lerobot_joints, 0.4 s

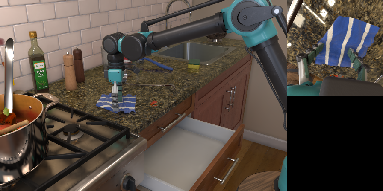R joints -29 33 110 0 90 -26, 839 308 922, 1 0 -100, 82 -58 1, 90. Camera -126 761 1414, 79 -47 -39, -51 -86 0
{"j1.pos": -29.1, "j2.pos": 33.3, "j3.pos": 109.8, "j4.pos": -0.4, "j5.pos": 89.6, "j6.pos": -25.6, "grip.pos": 78}

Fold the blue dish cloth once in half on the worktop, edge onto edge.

{"j1.pos": -29.4, "j2.pos": 30.1, "j3.pos": 112.2, "j4.pos": 0.0, "j5.pos": 89.7, "j6.pos": -43.3, "grip.pos": 77}
